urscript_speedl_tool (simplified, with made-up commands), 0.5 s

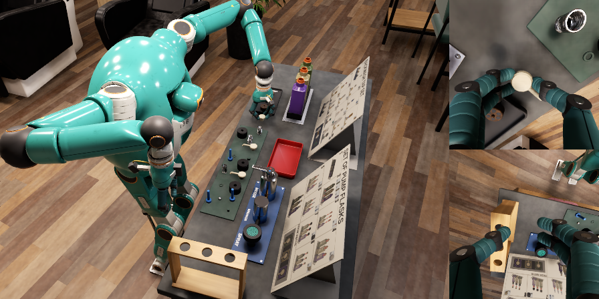R -147 774 629, 0 100 0, 5 0 100, 36, tips 0 -27 145, 12 26 147, -12 26 147. L 165 1029 1311, 2 100 1, -93 3 -37, 20, tips 0 18 145, 12 -20 146, -12 -19 146. Base. Camera 1866, 0 69 73, 100 0 0

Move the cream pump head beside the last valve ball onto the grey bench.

right: speedl(in_tool([0.000, 0.000, 0.000, 0.00, 0.00, 0.00]), a=5)
right: rq_move(182)
right: set_thumb([0.000, 0.000, 0.000])
right: set_index([0.000, 0.000, 0.000])
right: set_middle([0.000, 0.000, 0.000])
left: speedl(in_tool([-0.001, -0.001, 0.004, 0.00, 0.00, 0.02]), a=5)
left: rq_move(244)
left: set_thumb([0.000, 0.000, 0.000])
left: set_index([0.000, 0.000, 0.000])
left: set_middle([0.000, 0.000, 0.000])
set_base([0.000, 0.000, 0.000])
